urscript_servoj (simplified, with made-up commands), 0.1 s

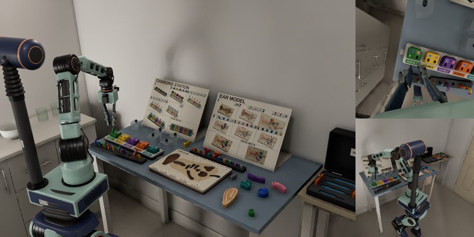R joints -38 23 -26 97 12 63 -6, 494 150 123, 0 1 -100, 25 -97 -1, 18. Torso joints 290. Base. Camera -1003 -1048 935, 81 42 -40, 44 -90 -5
servoj([-0.6560, 0.4011, -0.4464, 1.6920, 0.2033, 1.0918, -0.1063])
rq_move(221)
set_torso([0.290])
set_base([0.000, 0.000, 0.0000])

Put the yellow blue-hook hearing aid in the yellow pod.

servoj([-0.5728, 0.3285, -0.3475, 1.7774, 0.1379, 1.0623, -0.5841])
